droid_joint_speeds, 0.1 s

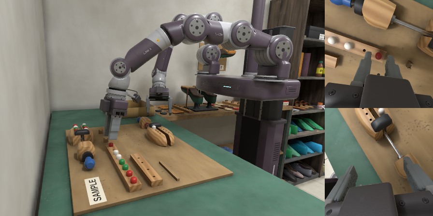R joints 19 -2 85 82 77 41 -157, 364 -140 87, 25 59 -77, 92 -39 -1, 94. L joints -15 74 0 53 -6 44 29, 635 56 69, 17 3 -98, 17 -99 0, 30. Torso joints 787. Base. Camera 778 733 298, -43 -88 -19, -90 44 3

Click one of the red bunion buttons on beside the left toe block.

[0.00, 0.01, -0.01, -0.01, 0.00, 0.00, 0.01, 0.00, 0.00, 0.00, 0.00, 0.00, 0.00, 0.00, 0.00, 0.68, 0.000, 0.000, 0.000, 0.00]
